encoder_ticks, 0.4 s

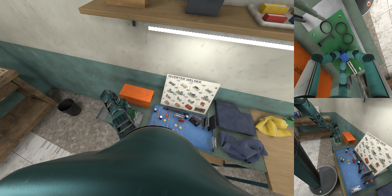R joints -47 36 50 -36 -108 -69, 419 277 68, -7 -6 -100, -34 94 -3, 21, tips 0 -18 151, 17 10 151, -16 9 152. Torso joints 791. Base. Camera 98 14 852, 53 10 -84, 19 -98 0
1512,2455,2619,1636,821,1260,21,0,-18,151,17,10,151,-16,9,152,791,0,0,2048

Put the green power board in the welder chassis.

1510,2448,2620,1635,828,1268,6,1,0,142,-8,-8,134,7,-2,138,791,0,0,2048
